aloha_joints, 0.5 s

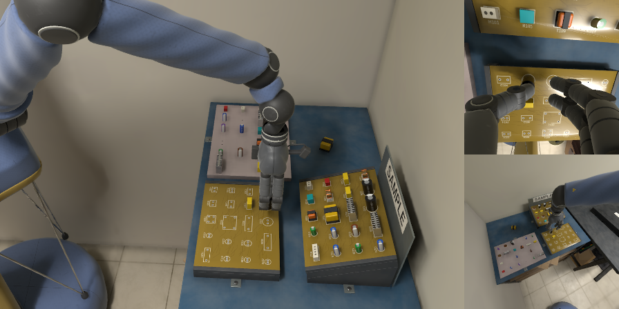R joints 0 135 -32 108 -51 32 -114, 446 -807 77, -7 -5 -100, -77 -63 8, 22, tips 0 -22 176, 15 22 178, -15 22 178. Torso joints 548. Base. Camera -195 -1270 928, 55 50 -67, 68 -73 0
[-0.007, 2.356, -0.567, 1.886, -0.884, 0.550, -1.986, 0.15, 0.000, -0.022, 0.176, 0.015, 0.022, 0.178, -0.015, 0.022, 0.178, 0.548, 0.000, 0.000, 0.000]

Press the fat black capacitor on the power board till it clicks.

[-0.049, 2.324, -0.536, 1.886, -0.877, 0.517, -1.958, 0.17, 0.000, -0.027, 0.178, 0.015, 0.022, 0.178, -0.015, 0.022, 0.178, 0.547, 0.000, 0.000, 0.000]
